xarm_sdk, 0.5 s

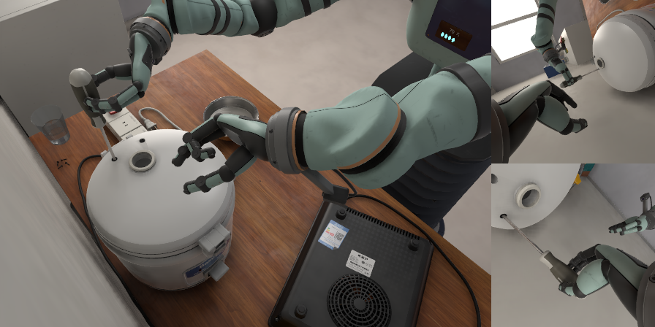R 741 -268 396, 98 -19 -8, 19 98 -5, 23, tips 13 20 105, 20 56 106, 5 55 105. L 723 -46 427, 85 -25 -47, 28 96 0, 15, tips 13 -20 104, 13 -59 105, 5 -37 62. Camera 834 185 778, -39 -45 -80, -76 65 1
right.set_servo_cartesian([741.3, -267.6, 395.5, -146.9, 84.3, -157.9])
right.set_gripper_position(243)
right.move_thumb(12.9, 20.0, 104.6)
right.move_index(19.7, 55.9, 105.6)
right.move_middle(5.2, 55.5, 105.2)
left.set_servo_cartesian([722.8, -46.0, 427.1, -180.0, 62.1, 163.7])
left.set_gripper_position(162)
left.move_thumb(12.8, -19.9, 104.4)
left.move_index(12.6, -59.0, 105.0)
left.move_middle(5.0, -36.8, 62.5)

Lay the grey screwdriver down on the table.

right.set_servo_cartesian([742.2, -271.6, 392.9, -147.6, 84.0, -137.4])
right.set_gripper_position(89)
right.move_thumb(17.1, 38.0, 99.6)
right.move_index(18.8, 46.7, 103.3)
right.move_middle(5.2, 48.5, 102.6)
left.set_servo_cartesian([723.6, -46.4, 426.5, -180.0, 62.1, 163.6])
left.set_gripper_position(159)
left.move_thumb(13.0, -19.9, 104.4)
left.move_index(12.4, -59.2, 105.0)
left.move_middle(5.0, -36.7, 62.8)
